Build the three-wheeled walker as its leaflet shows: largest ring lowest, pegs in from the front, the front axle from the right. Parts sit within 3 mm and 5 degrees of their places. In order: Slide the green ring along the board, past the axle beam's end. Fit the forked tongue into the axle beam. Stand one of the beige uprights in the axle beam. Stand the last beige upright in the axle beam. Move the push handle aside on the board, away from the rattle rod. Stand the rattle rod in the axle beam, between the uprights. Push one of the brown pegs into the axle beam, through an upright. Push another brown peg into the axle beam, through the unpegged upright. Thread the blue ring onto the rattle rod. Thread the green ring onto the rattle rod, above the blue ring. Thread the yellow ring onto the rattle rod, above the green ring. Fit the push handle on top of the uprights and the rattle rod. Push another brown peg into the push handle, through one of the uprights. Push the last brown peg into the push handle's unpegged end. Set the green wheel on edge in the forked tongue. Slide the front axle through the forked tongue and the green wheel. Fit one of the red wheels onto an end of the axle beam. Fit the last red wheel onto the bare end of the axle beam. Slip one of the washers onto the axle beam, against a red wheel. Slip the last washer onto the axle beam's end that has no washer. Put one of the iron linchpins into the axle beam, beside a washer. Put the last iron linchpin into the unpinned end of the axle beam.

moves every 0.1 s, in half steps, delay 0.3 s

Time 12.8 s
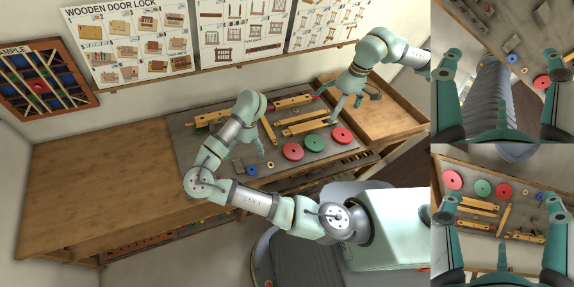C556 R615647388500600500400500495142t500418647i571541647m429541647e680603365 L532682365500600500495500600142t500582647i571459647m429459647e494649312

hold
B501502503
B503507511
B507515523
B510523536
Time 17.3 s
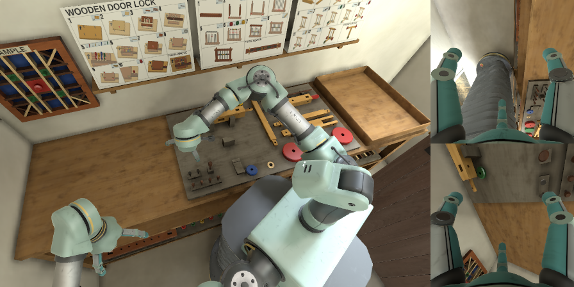C556 R476694379488586550459541419142t500420647i570541647m430541647e540621385 L430681278500600500431500573142t500582647i571459647m429459647e436649214

R510572613526462489500
R508570613523462488500
R505566617520460487500
R503564618519460485500
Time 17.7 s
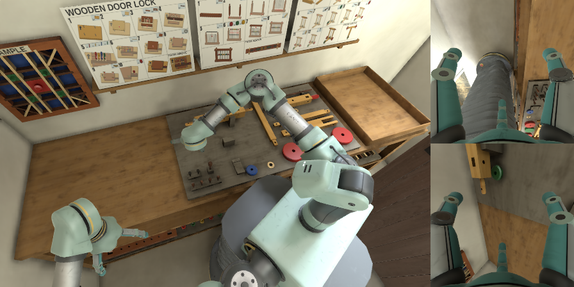C556 R477707397482578560478556420142t500420647i570541647m430541647e543628391 L430681278500600500431500573142t500582647i571459647m429459647e436649214

R503560616516458487500
R501554613514458488500
R500544595511464490500
R502532572507472492500
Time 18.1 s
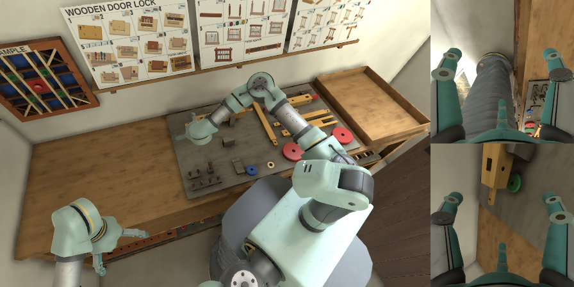C556 R477718415475573563501565424142t500420647i570541647m430541647e548636397 L430681278500600500431500573142t500582647i571459647m429459647e436649214

R501516540504484495500
R501506520
hold
hold
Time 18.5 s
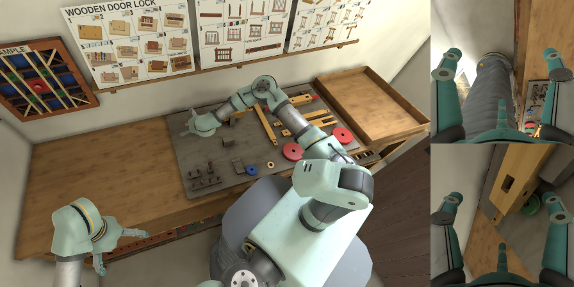C556 R476724429468572561517568429142t500420647i570541647m430541647e554642402 L430681278500600500431500573142t500582647i571459647m429459647e436649214

hold
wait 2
R504496500
R505494497
hold
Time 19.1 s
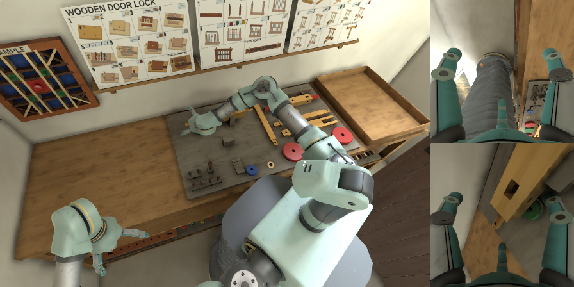C556 R476724430467572561518568429142t500420647i570541647m430541647e554643402 L430681278500600500431500572142t500582647i571459647m429459647e436649214

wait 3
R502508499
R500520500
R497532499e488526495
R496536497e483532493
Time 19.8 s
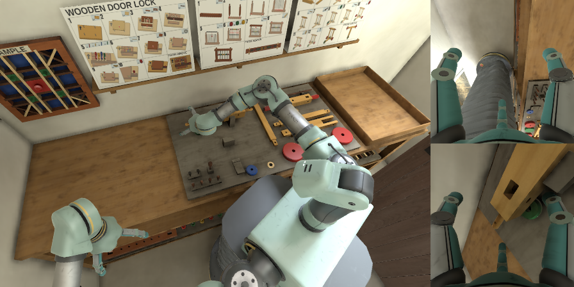C556 R476724429467572561518568429142t500420647i570541647m430541647e554642402 L430681278500600500431500573142t500582647i571459647m429459647e436649214

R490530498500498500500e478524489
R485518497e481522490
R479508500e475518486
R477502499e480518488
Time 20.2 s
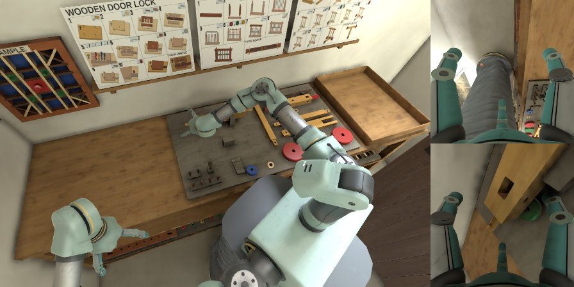C556 R475729429467572561518568429142t500420647i570541647m430541647e552646402 L430681278500600500431500573142t500582647i571459647m429459647e436649214

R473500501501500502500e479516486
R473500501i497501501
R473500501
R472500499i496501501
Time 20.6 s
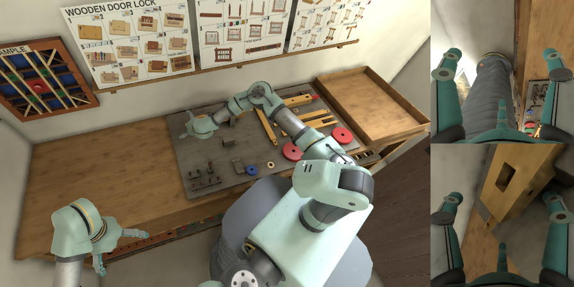C556 R472731429467572561519568429142t500420647i572540646m430541647e549648400 L430681278500600500431500572142t500582647i571459647m429459647e436649214

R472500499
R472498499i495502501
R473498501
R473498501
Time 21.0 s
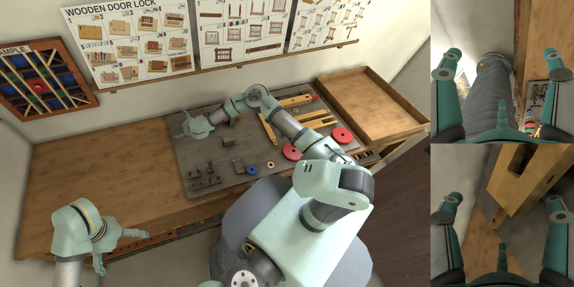C556 R467731429467572561519569430142t500419647i572539646m430541647e545650397 L430681278500600500431500573142t500582647i571459647m429459647e436649214

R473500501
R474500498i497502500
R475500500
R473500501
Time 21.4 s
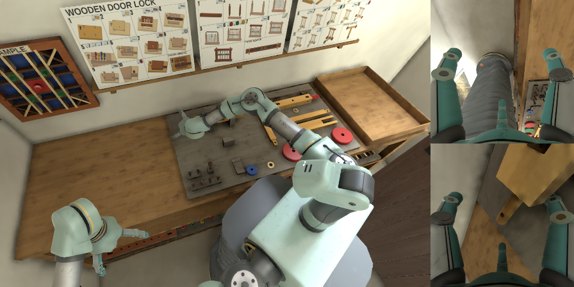C556 R462730429467572561519569430142t500419647i570540647m430541647e542652395 L430681278500600500431500573142t500582647i571459647m429459647e436649214

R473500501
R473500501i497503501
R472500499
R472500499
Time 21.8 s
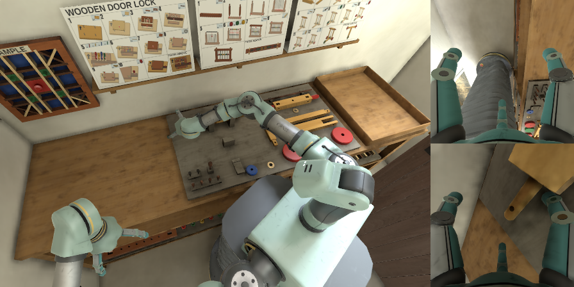C556 R458731429467572561519568430142t500419647i570540646m430541647e539654392 L430681278500600500431500573142t500582647i571459647m429459647e436649214

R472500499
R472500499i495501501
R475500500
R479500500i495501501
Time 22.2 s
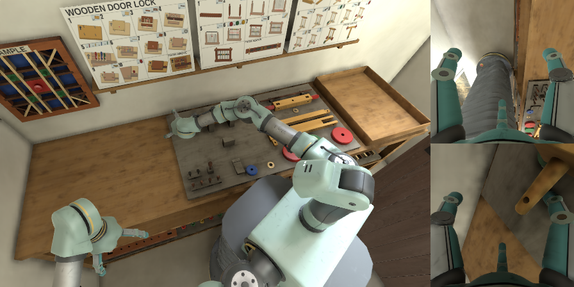C556 R453730429468572561519568430142t500419647i572541646m430541647e535656389 L431681278500600500431500573142t500582647i571459647m429459647e436649214

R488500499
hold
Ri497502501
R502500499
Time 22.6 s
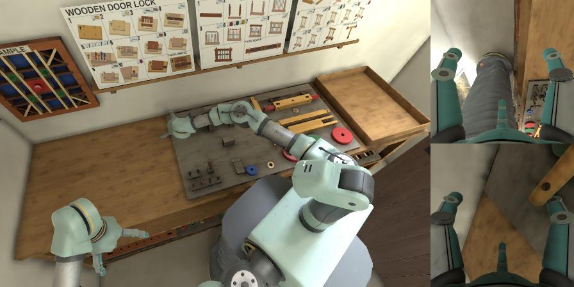C556 R449730429468572561519568430142t500419647i569540647m430541647e532659385 L430681278500600500431500573142t500582647i571459647m429459647e436649214

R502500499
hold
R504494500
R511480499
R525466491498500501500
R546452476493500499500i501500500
